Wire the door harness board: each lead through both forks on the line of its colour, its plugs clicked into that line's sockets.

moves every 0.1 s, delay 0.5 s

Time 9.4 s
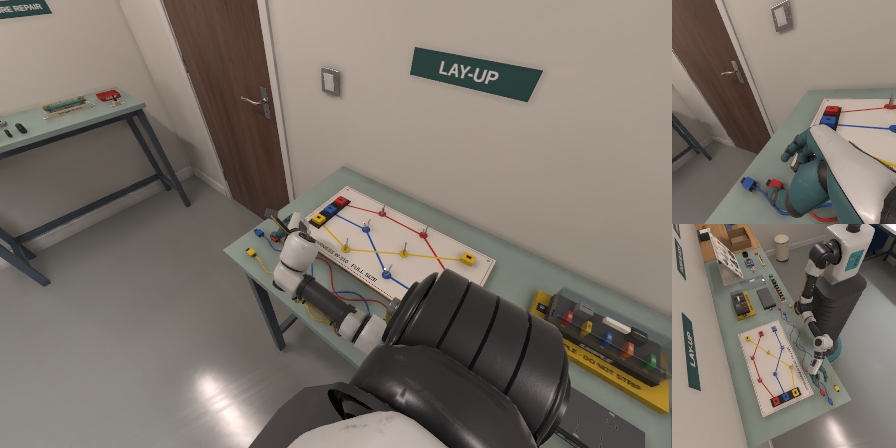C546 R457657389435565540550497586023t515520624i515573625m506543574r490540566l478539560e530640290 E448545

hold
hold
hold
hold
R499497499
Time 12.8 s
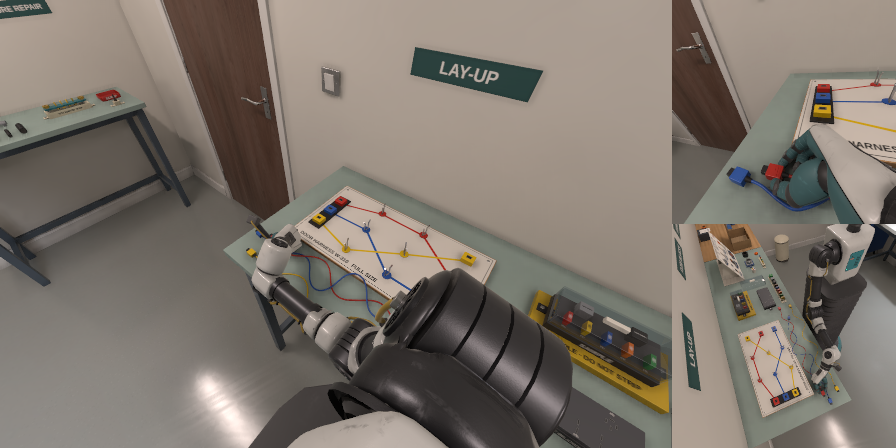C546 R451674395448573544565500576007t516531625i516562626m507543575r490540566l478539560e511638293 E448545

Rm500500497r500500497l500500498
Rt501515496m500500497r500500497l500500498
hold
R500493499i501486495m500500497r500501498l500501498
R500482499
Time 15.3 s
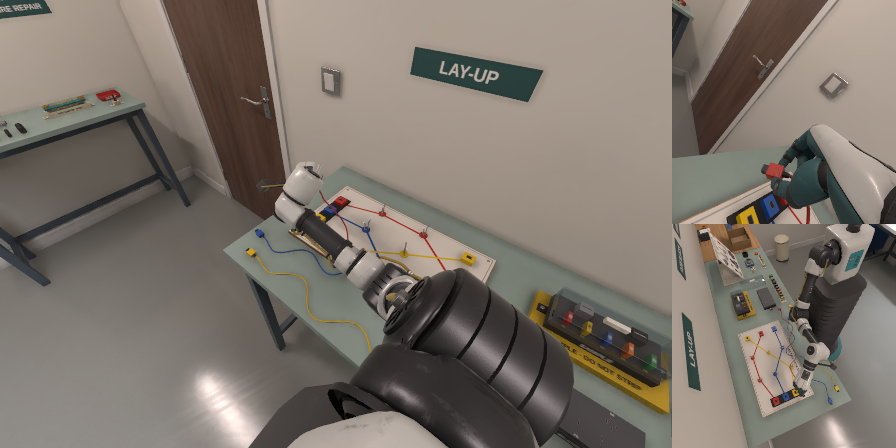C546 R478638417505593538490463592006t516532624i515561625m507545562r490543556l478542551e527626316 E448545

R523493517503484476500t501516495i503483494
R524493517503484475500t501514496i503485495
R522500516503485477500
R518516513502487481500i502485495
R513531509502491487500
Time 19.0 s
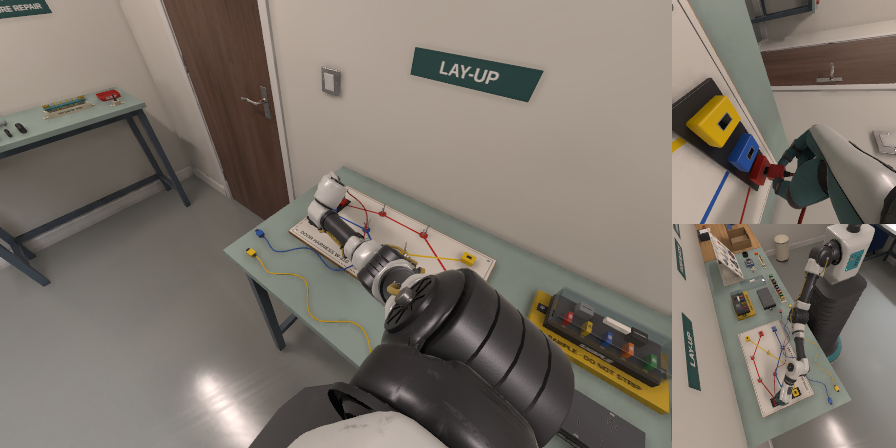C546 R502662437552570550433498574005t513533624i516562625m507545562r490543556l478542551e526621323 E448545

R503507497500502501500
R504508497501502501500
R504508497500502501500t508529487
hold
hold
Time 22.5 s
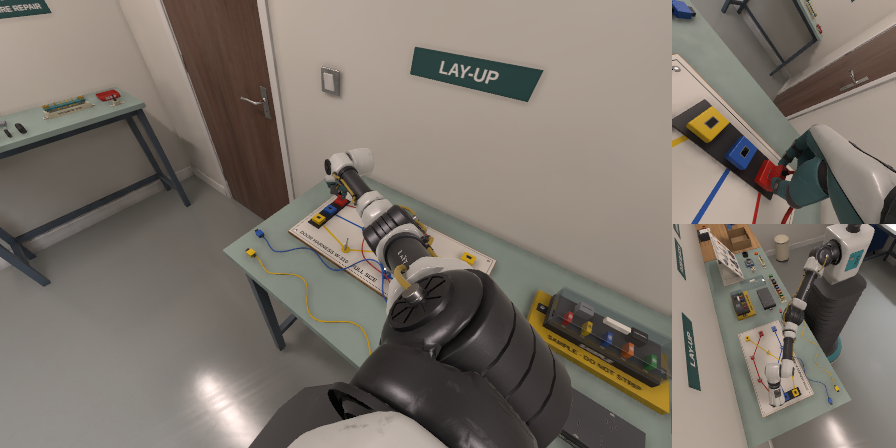C546 R502663437519596520423502563005t516533624i516562625m507545563r490543556l478542551e527605336 E448545

R500499498t504535483i507465482
R501503497
R501506496
R502509495
R502512495
R503514495
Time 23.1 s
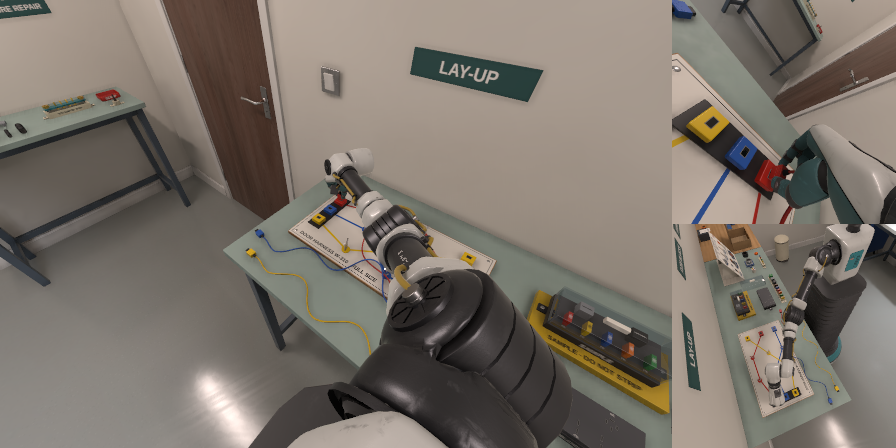C546 R502663437519596520423502563005t516533624i516562625m507545563r490543556l478542551e527605335 E448545

R503515495
hold
R501511495
hold
hold
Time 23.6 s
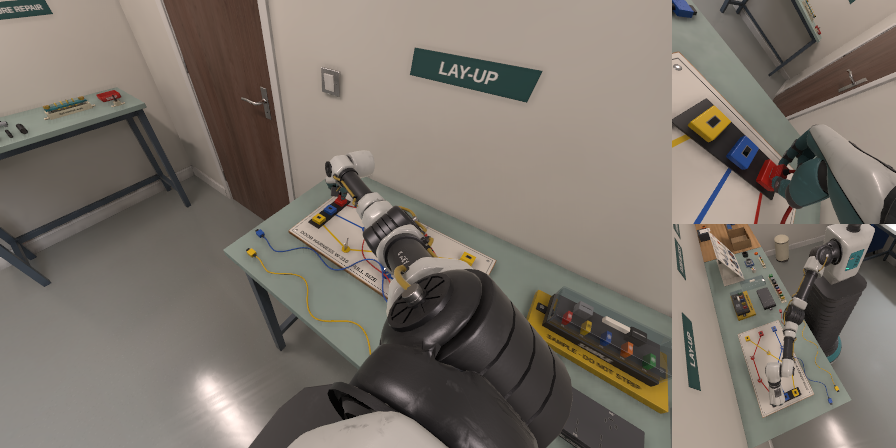C546 R503664438519596521423501563005t515534624i515562625m507546562r490543556l478542551e527606336 E448545

R501506496
R500502497
R500497499
R500494499
R500493499
Rt503532485i506467484
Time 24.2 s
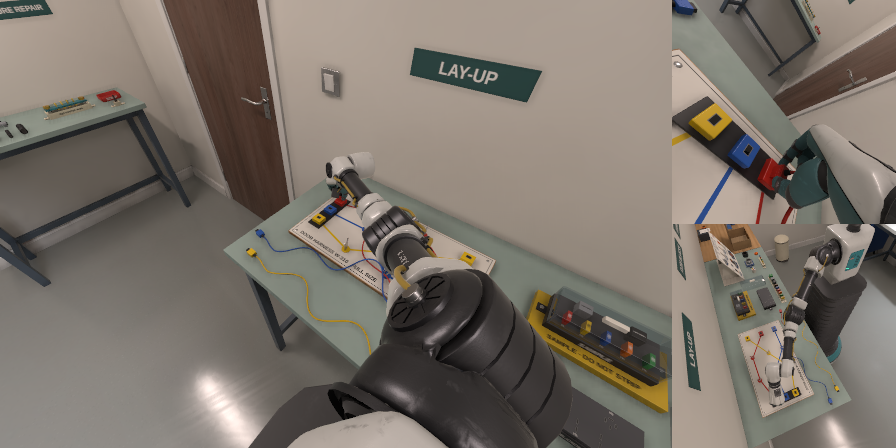C546 R503664438519596522423501564005t515534624i515562625m507546563r490543556l478542551e527606336 E448545

Rt502527489i505472488
Rt503531486i506469485
Rt503534484i506465483
Rt503530486i506469485m500499501r500500501l500499501
R499495497t501514495i503485494m499499504r500498503l501498502
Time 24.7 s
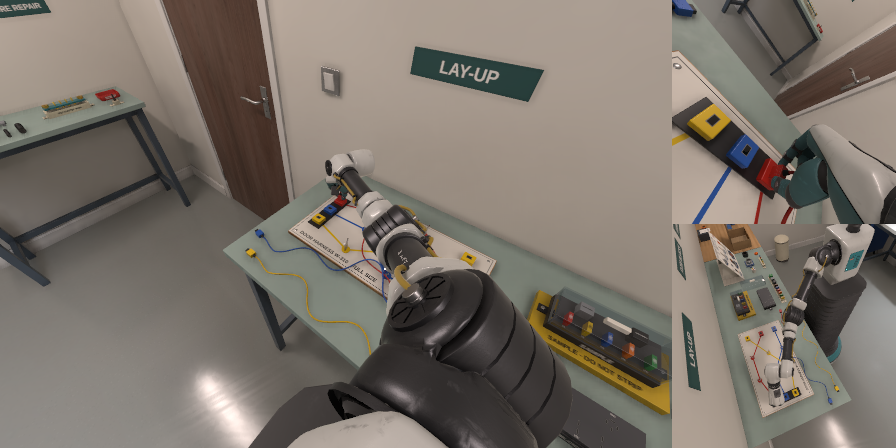C546 R503664437519596519423502563005t516533624i516562625m507546563r490543556l478542551e527605335 E448545

R496494494501500499500t499494500i500505499m499499508r500498505l500499505
R492492490503500497500t499487500i499512500m500499509r500498508l500499505
R487486484506500494500t499486500i499514500m500499508l500499503
R483479479510500490500i499509500m500499504r500500504l500500502
R481470475513502488500t500497500i500502500m500500502r500500502l500500502
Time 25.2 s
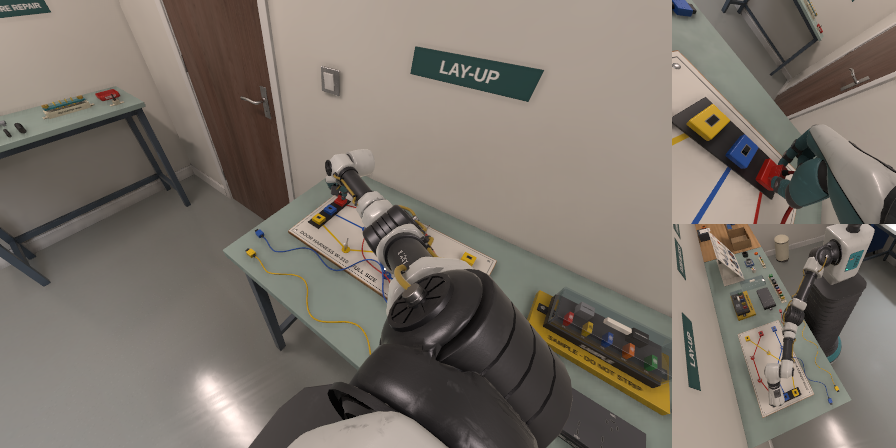C546 R503664437519596520423502563005t516533624i516562626m507545563r490543556l478541551e527605335 E448545

R483463470513506491500
R489462466512511497500l501499502
R497473463508517506500t500501500
R504486461505521514500
R508494460503523519500
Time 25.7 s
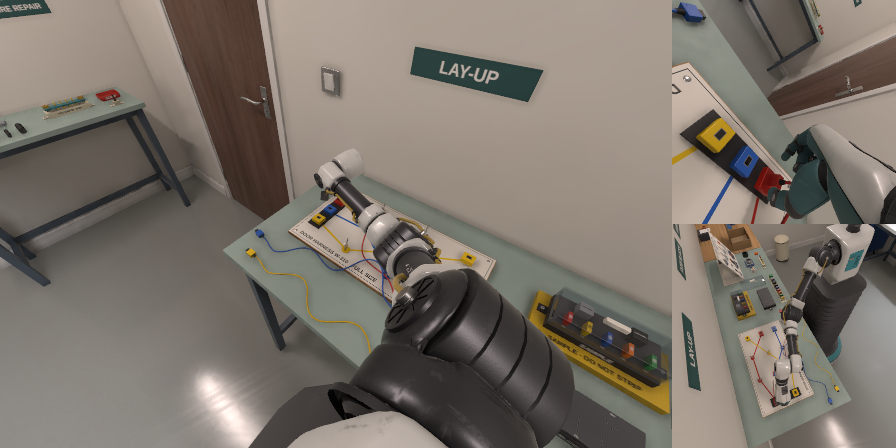C546 R497657432529591530423503564025t515519624i515575625m506543574r490540565l478540557e532612330 E448545

R509496460503523519500
R509496460503523519500
R509496460503523519500
R509496462502522519500
R510496462502523519500
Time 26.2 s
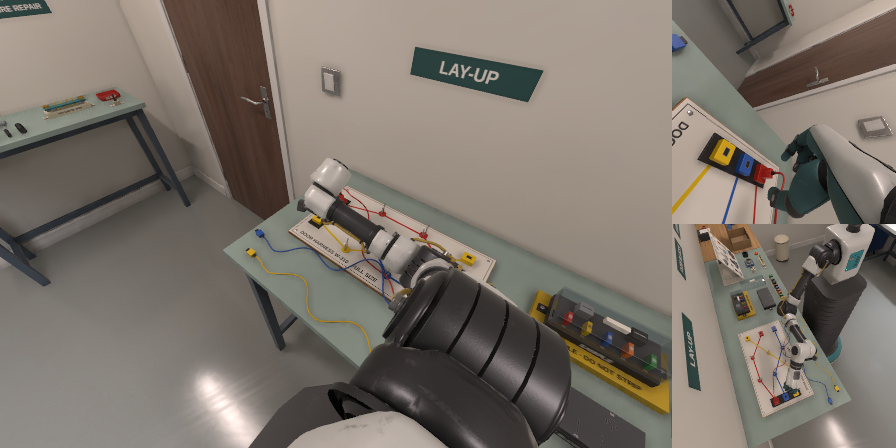C546 R495644415532588536442488581024t515519624i515574625m506543575r490540566l479539559e545618321 E448545

R511497462502523519500
R511497462503523519500
R512497462503523519500
R513498462503523519500
R513498463502523519500
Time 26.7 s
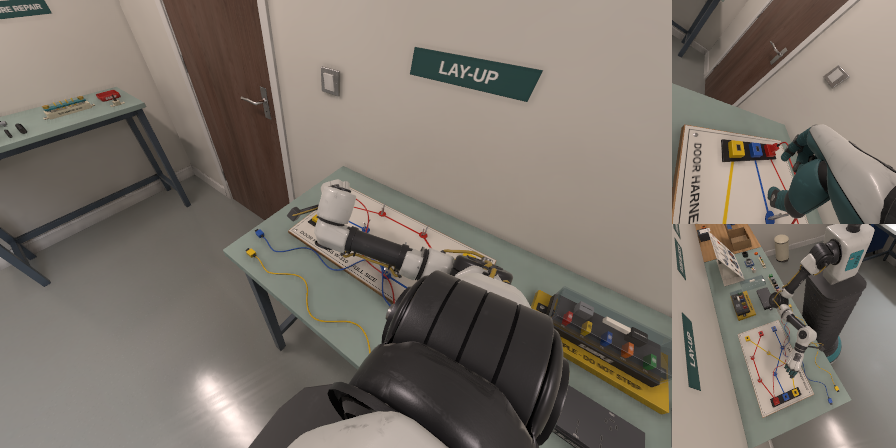C546 R499643396514594532483471594024t515520624i515574625m506543575r490540566l479539559e562615314 E448545

R514498464502523519500
R514498465502523519500
R515499465502523519500
R515499465502523519500
R515499465503523518500
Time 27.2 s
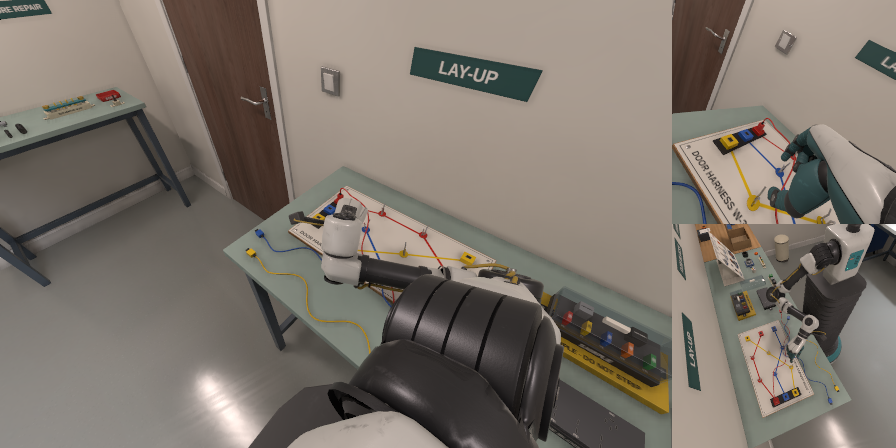C546 R504641377495593536531467589024t515520624i515574625m506543575r490540566l479539559e572614307 E448545

R516499465503523519500
R516499467503521518500
R513498474502517514500
R508499482501512510500
R502499491500506505500
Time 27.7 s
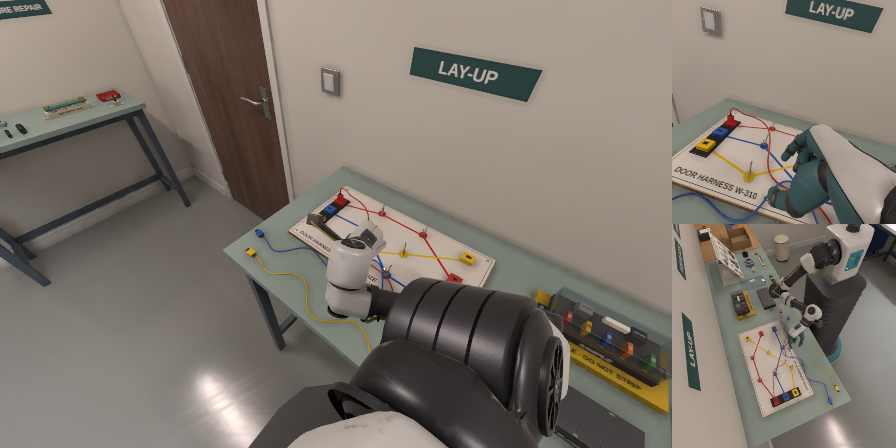C546 R512640360480587545571481568024t515520624i515574625m506543575r490540566l479539559e576618293 E448545

R499500497500502501500
R498499500
hold
hold
hold
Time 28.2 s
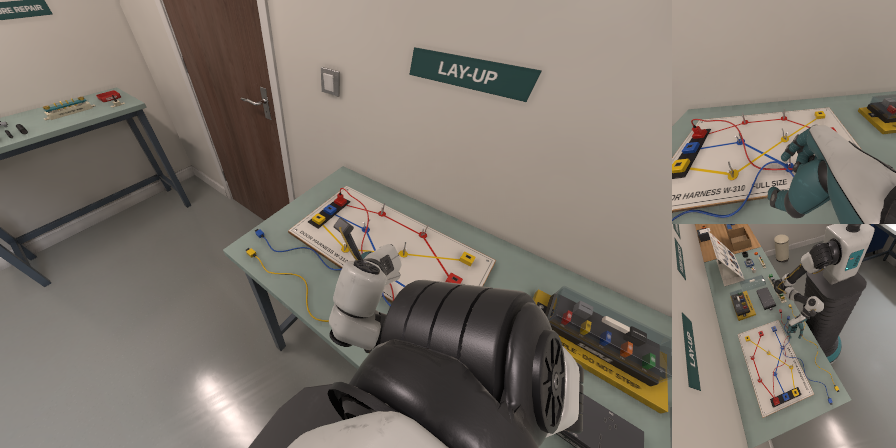C546 R518639348473579556590500543024t515520624i515574625m506543575r490540566l479539559e576623277 E448545

hold
R497499499
R496500499
R496500499
hold
hold
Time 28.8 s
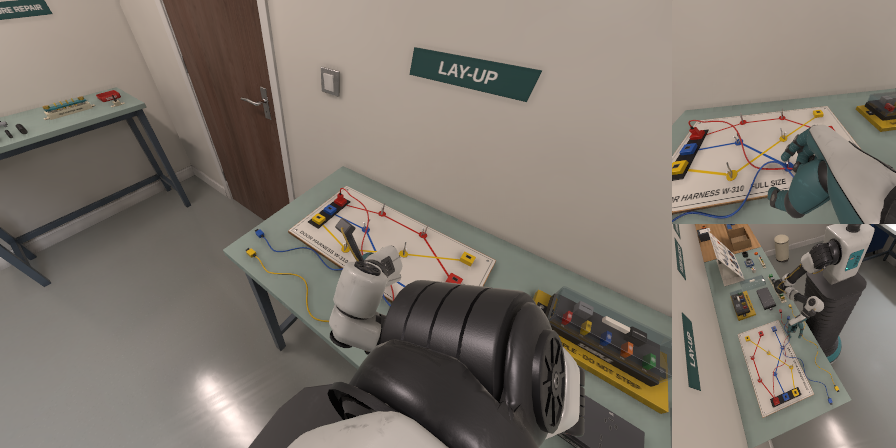C546 R519639348474579556590500543024t515520624i515574625m506543575r490540566l479539559e576623276 E448545

hold
B501501497
B503502489
B506503478
B509505467
B512507457
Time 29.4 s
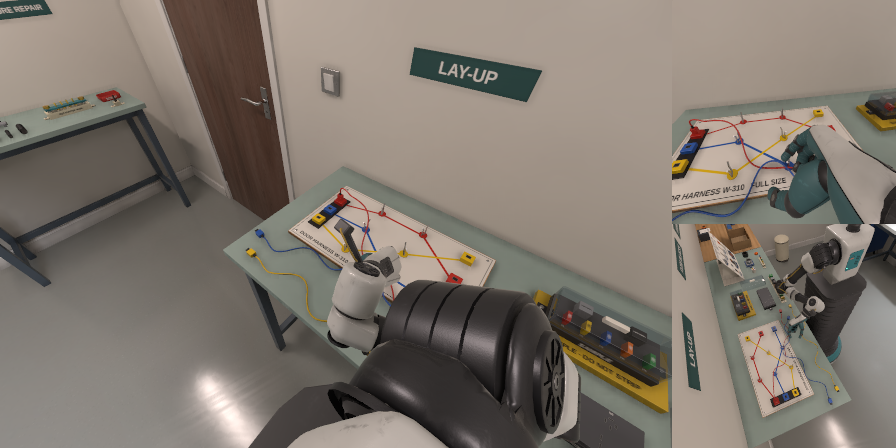C546 R518639348474579556590500543024t515520624i515574625m506543575r490540566l479539559e575624275 E448545

B514508448
B517509440
B519510433
B520511428
B521511425
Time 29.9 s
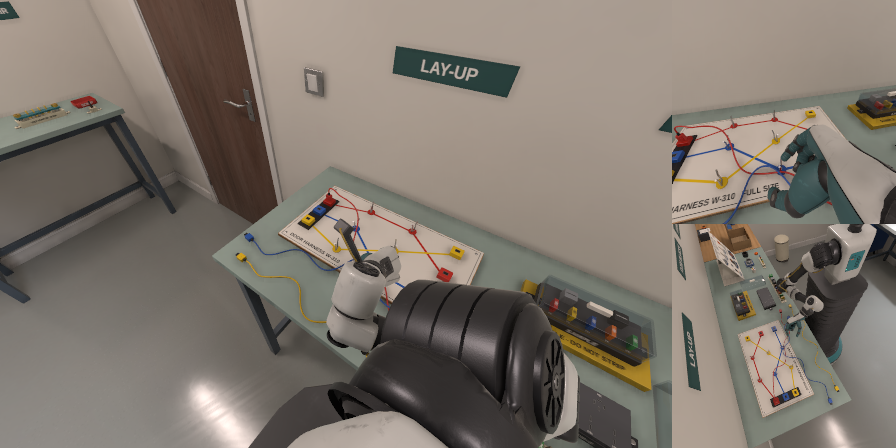C546 R518639348474579556590500543024t515520624i515574625m506543575r490540566l479539559e574625276 E448545

B522512420
B522512419
B523512418
B523512420
B521511424
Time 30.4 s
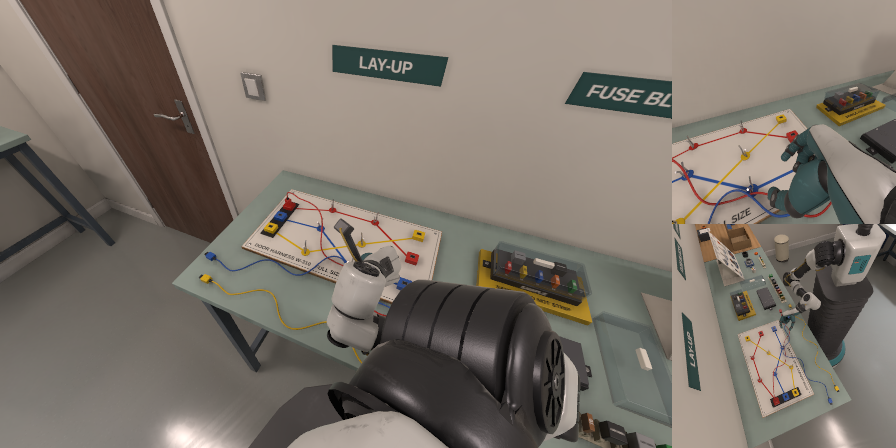C546 R518639348474579556590500543024t515520624i515574625m506543575r490540566l479539559e574624277 E448545

B520511428
B519510432
B516509441
B514508449
B512507457
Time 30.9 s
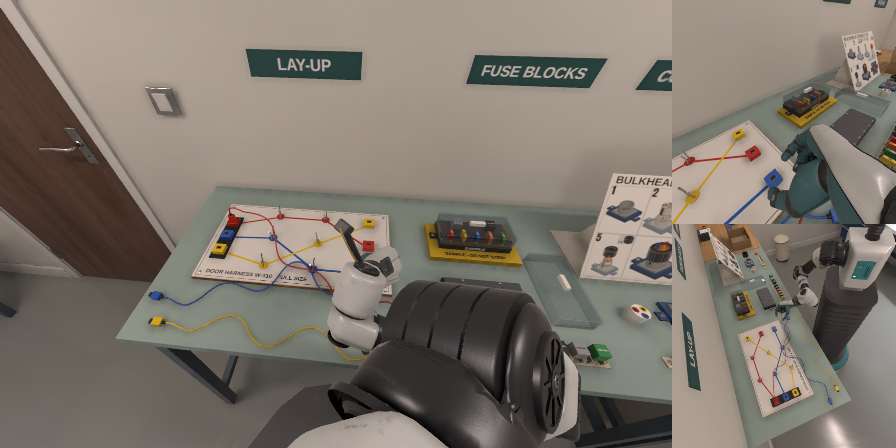C546 R518639348474579556590500543024t515520624i515574625m506543575r490540566l479539559e575624277 E448545

B509505466
B506503476
B504502488
hold
hold
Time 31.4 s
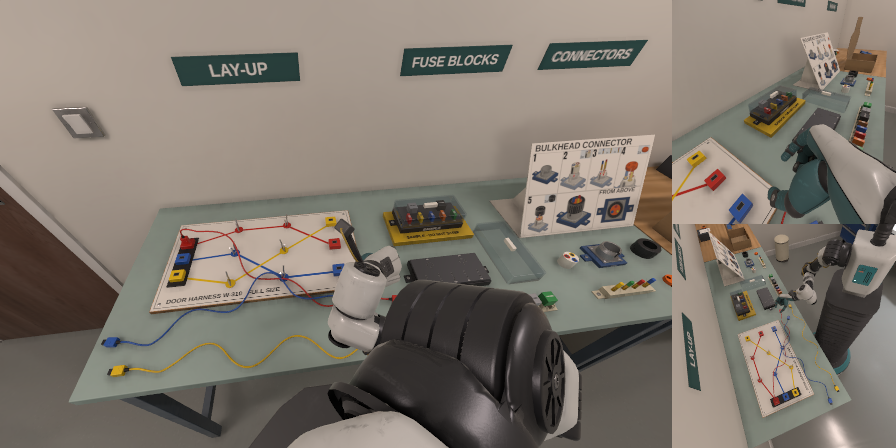C546 R518639348474579556590500543024t515520624i515574625m506543575r490540566l479539559e575624276 E448545

hold
hold
R498500499499496496500
R499501498497492491500
R501503498495488485500
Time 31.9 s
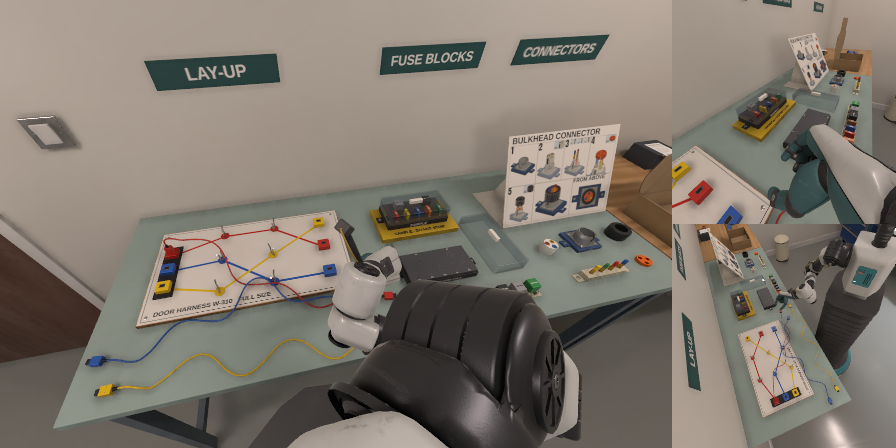C546 R518640348474579556590500543024t515520624i515574625m506543575r490540566l479539559e575624275 E448545

R501504497493484481500
R502505497492482479500
R502505496492482479500
R503506496493483479500
R502506496493482479500
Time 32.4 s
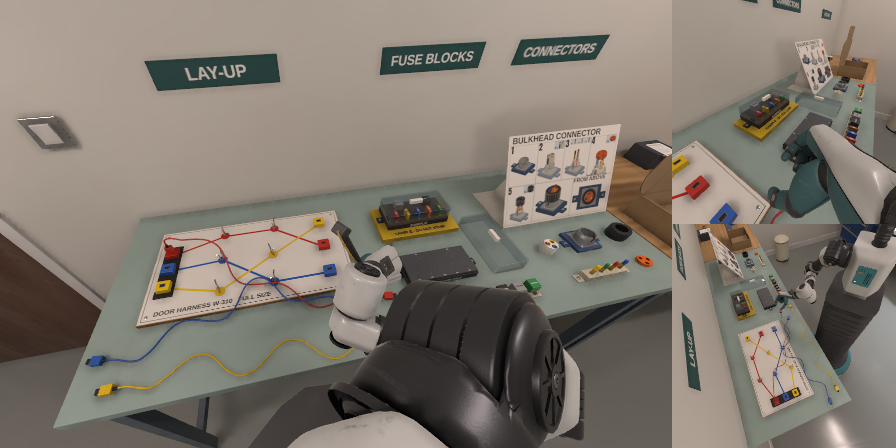C546 R519640347476582552587494549024t515520624i515574625m506543575r490540566l479539559e576623275 E448545

R502506496492482478500
R503505496492483478500
R503506496493483478500
R503506496493483478500
R503507495493483478500
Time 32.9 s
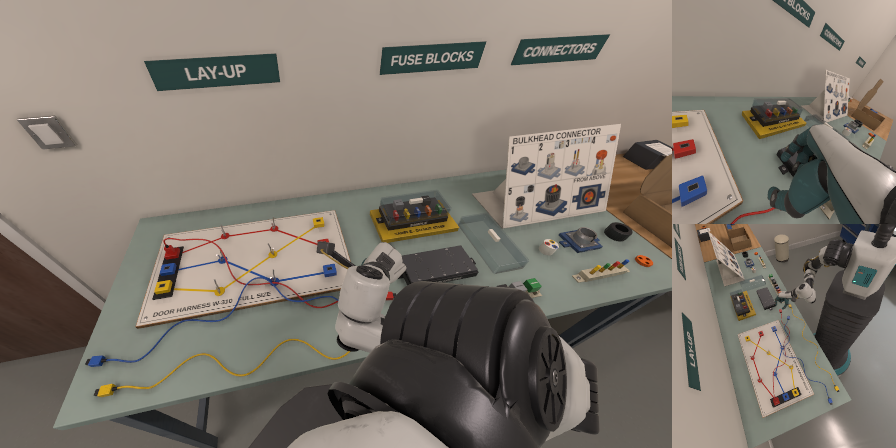C546 R522644345495593536562475574024t515520624i515574625m506543575r490540566l479539559e579620276 E448545

R503506496492483478500
R504507496492483478500
R505507496492483477500
R505508496493484477500
R504507496493484478500
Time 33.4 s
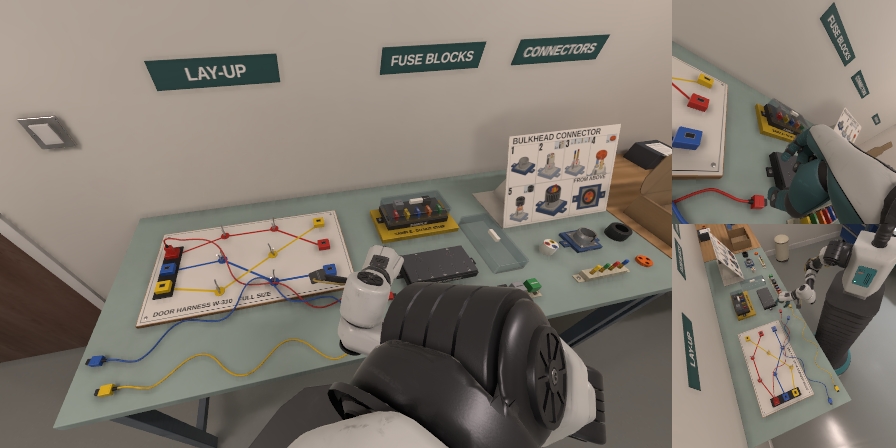C546 R525647343522594526526469591024t515520624i515574625m506543575r490540566l479539559e579620273 E448545

R504507496493484478500
R504508496493484477500
R505514497493485478500
R504519497494487481500
R502522498496492488500
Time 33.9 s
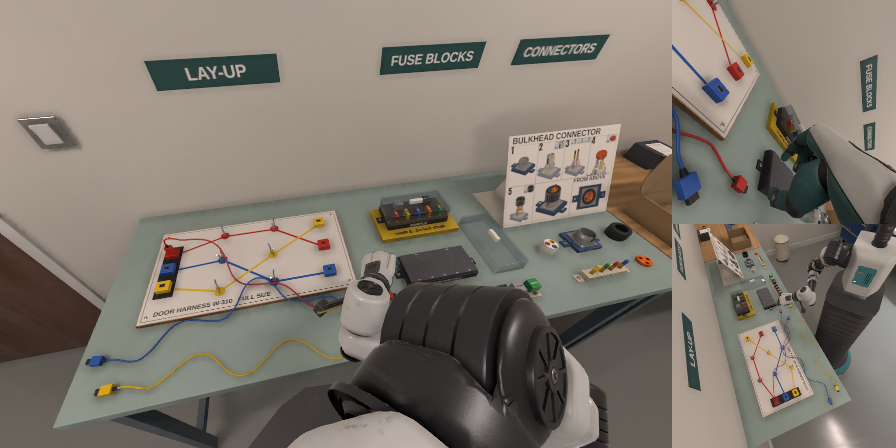C546 R529651342550583524488478597024t515520624i515574625m506543575r490540566l479539559e578622268 E448545

R500519498
R499512499
hold
R498500500
hold
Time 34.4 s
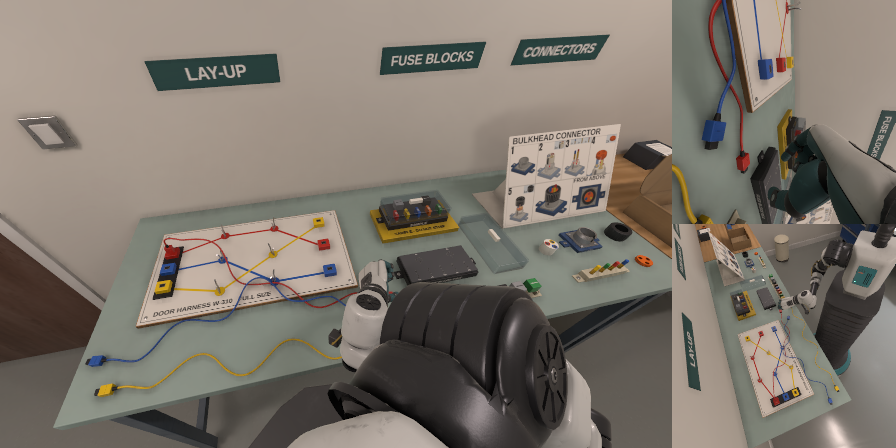C546 R533657340569565531460499592024t515520624i515574625m506543575r490540566l479539559e576624261 E448545

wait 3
R499498501
hold
hold
R499499499
hold
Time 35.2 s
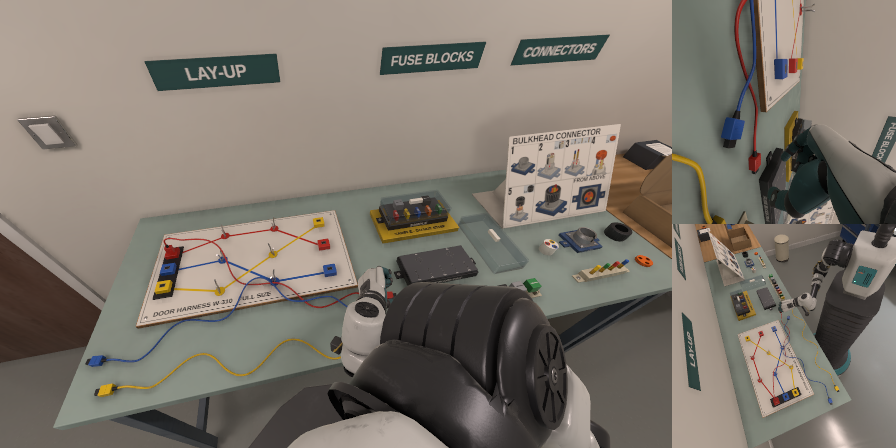C546 R533662340570564531459500591024t515520624i515574625m506543575r490540566l479539559e574625258 E448545

hold
R497501502500504500500t500503500i500497500m500500499
R494503504500510500500t501515497i501486497m500500497r500500498l500500499
R491507508500517500500t500505499i500495499m500500499r499500500l501500500
R490509509500521500500t502516496i502484496m500500498r500501498l500500499
R494513509500520500500t500501500i500498500m500500501r500500501l500500501
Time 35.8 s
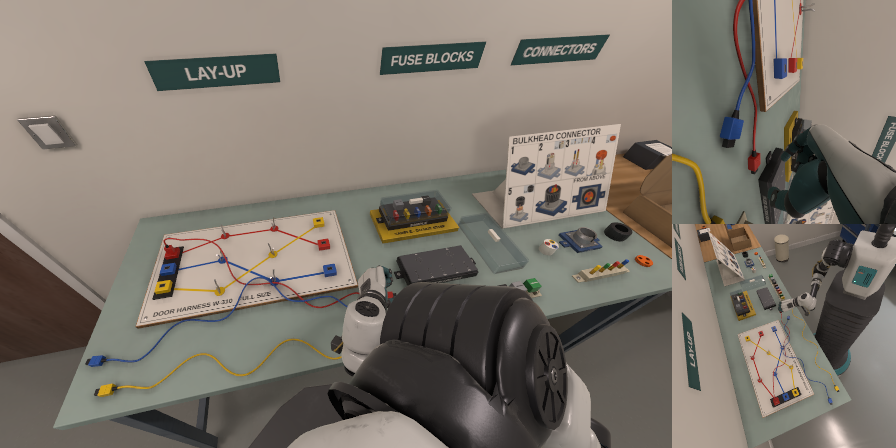C546 R533662340570564531459500591024t515520624i515574625m506543575r490540566l479539559e574625258 E448545

R499516507500516500500t501511497i501489497m500500499r500501498l500500498
R504518504500509500500t499489503i498511503m500500502r500500501l500500501
R506516501
R505512500500501500500t499489503
R502508499
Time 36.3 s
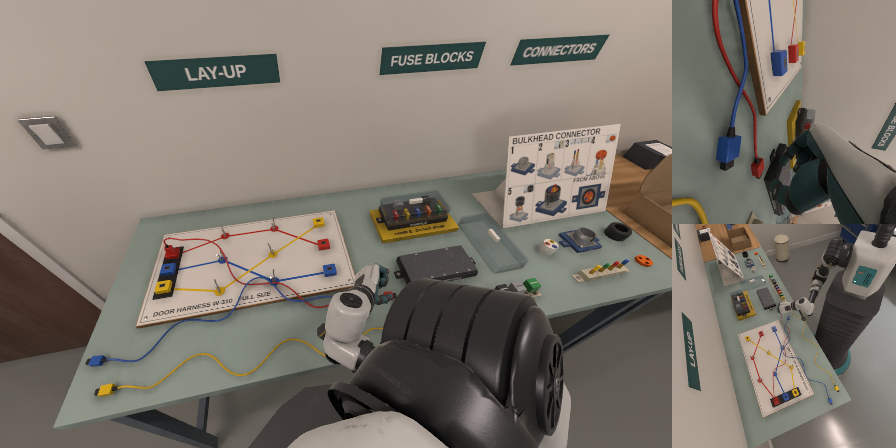C546 R531665343575564517478500598008t516530622i516564623m507543573r490540565l479539559e562633262 E448545

hold
hold
R499499500
hold
hold
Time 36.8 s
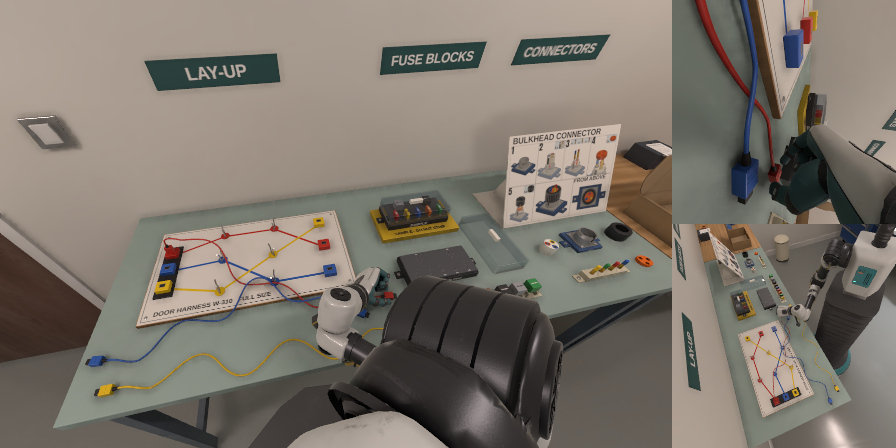C546 R533673344576564505494500600016t515525624i515569625m507543574r490540566l478539559e558635266 E448545

hold
Rt500507500i500494500
hold
Rt500506500i500494500
Rt500505500i501494500
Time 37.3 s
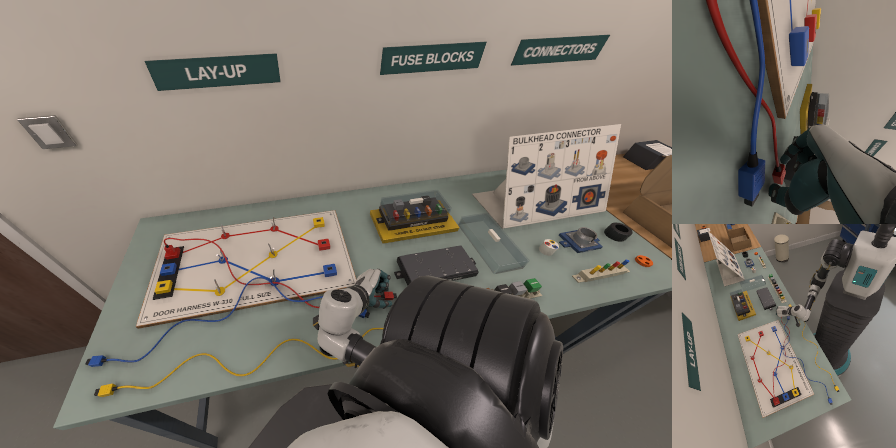C546 R534674344576564505494500600018t515524625i515570625m507543574r490540566l478539560e558635266 E448545

Rt500505500i501494500
Rt501505498i501494498
Rt502517494i503483494m500500498r500500498l501500498
Rt503528489i505473488m500500497r500500497
Rt503531487i505471486m500500497r500500497l501500497
Ri506470486m500500497r500500497
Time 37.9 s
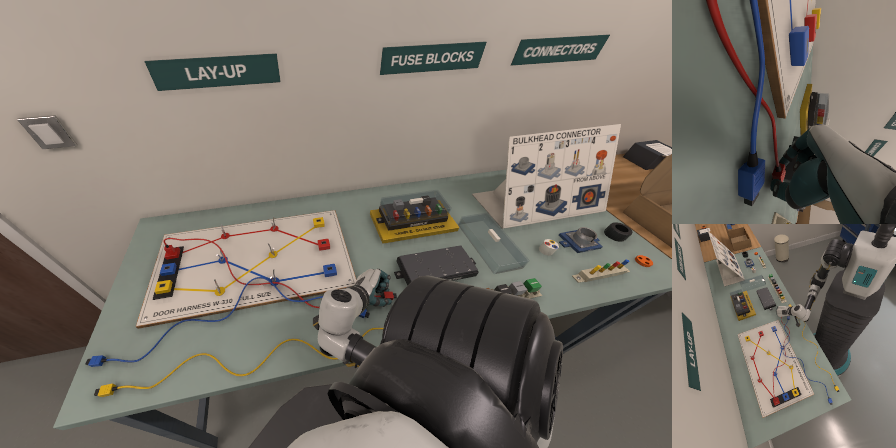C546 R534674344576564505494500600008t515530625i515563626m507543574r490540566l478539560e558635266 E448545

Rm500500497r500500497l501500497
Rt504530487m500500497r500500497
Rm500500497r500500497l500500498
Rm500500497r500501497l500500498
R498493500
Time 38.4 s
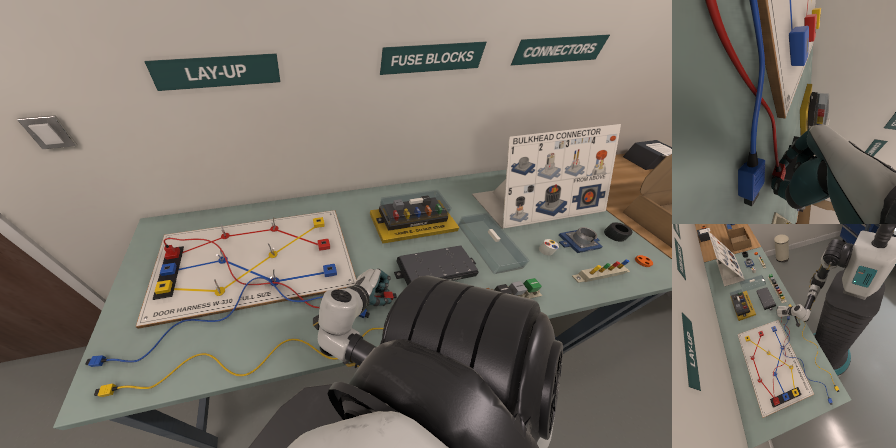C546 R534674344576564505494500600005t515532624i516561625m507543571r490540563l479539557e558635266 E448545

R497483501m500500497r500501498l500501498
R496468502
R495454503
R490447508501501500500m500501498r499501499l500501499
R483447515502502502500
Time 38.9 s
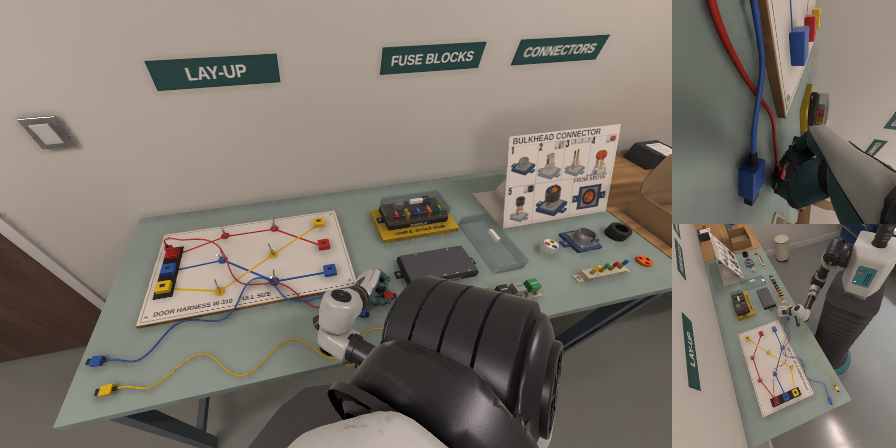C546 R534674344576564505494500600005t515533624i515561625m507544566r491541558l479539553e558635266 E448545

R473455525504504505500
R462465535506507507500
R455475542508509509500
R453479544510511512500
R459483538513512515500
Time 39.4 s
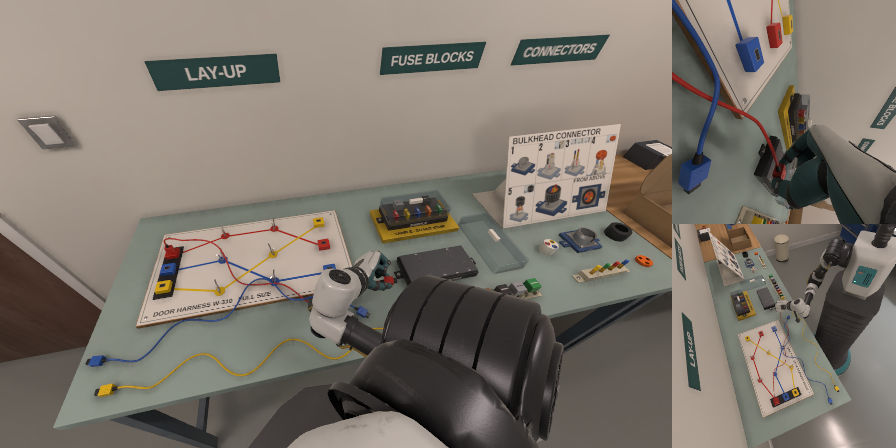C546 R531655346576565505494499600005t515533624i515561625m507544563r490542557l478541551e559635272 E448545

R469487528515514517500
R480492518516515518500
R489496510516516519500
R493498505517516520500
R495499503517516520500
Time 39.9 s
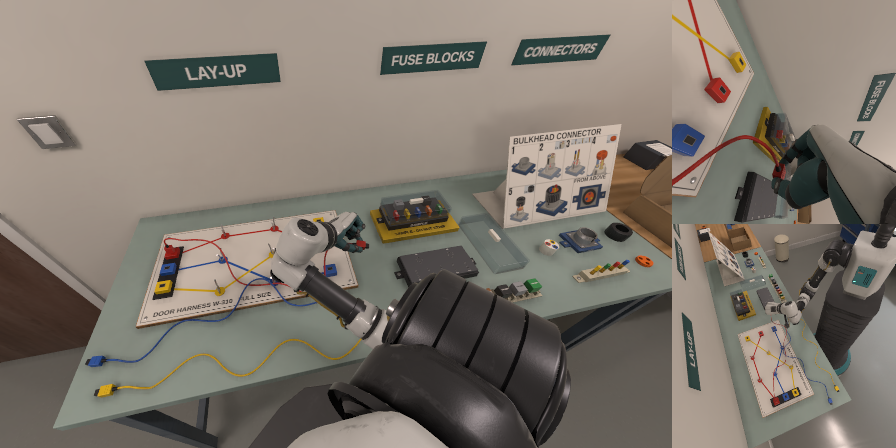C546 R512641365565576504510487599005t515533624i515561625m507545563r490542556l478541551e537638291 E448545

R494499503516516519500
R494499503516516519500
R493500503516516519500
R493500503516516519500
R493500503516517520500
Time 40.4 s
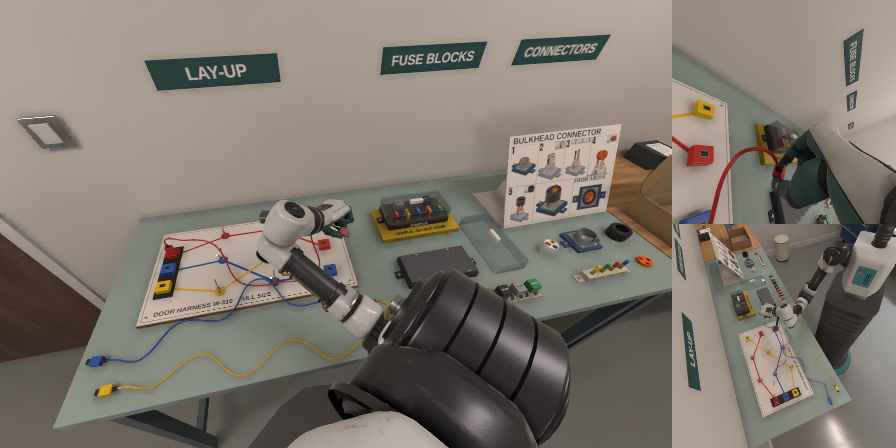C546 R503640373540591513542469585005t515533624i515561625m507545563r490542556l478541551e527637298 E448545

R493500503516516519500
R493501503516516519500
R493501503516516519500
R493502503516517520500
R492503503516517520500
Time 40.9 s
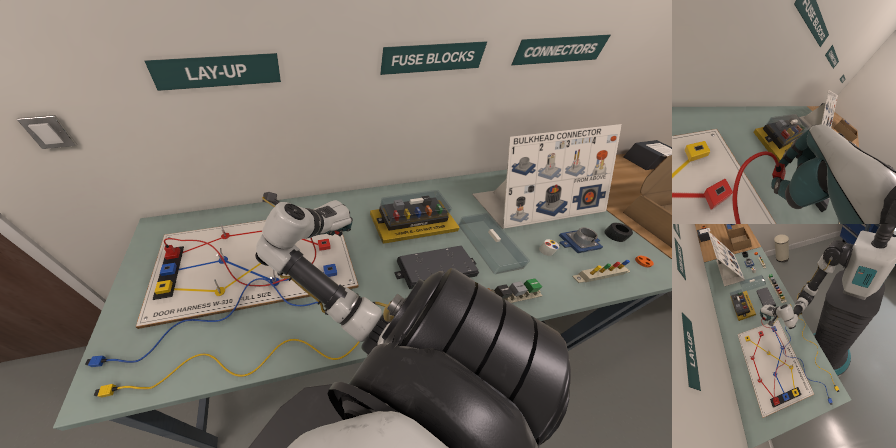C546 R499640375515594531574469560005t515533624i515561625m507545563r490542556l478541551e526637297 E448545

R493513499514514517500
R496529494510510512500
R500538491506506507500
R501532491
R501520494
